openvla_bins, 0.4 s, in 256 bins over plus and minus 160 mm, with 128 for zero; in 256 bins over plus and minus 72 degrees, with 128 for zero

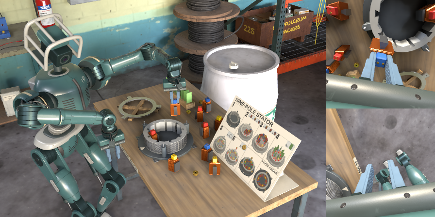R -218 215 1561, 6 85 53, -89 28 -36, 30. L 60 -41 1807, 5 82 57, -100 7 -1, 20. Base. Camera 1130, -5 -85 -53

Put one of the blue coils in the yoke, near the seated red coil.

128 128 128 128 128 128 69 107 186 70 127 113 119 0 128 128 128
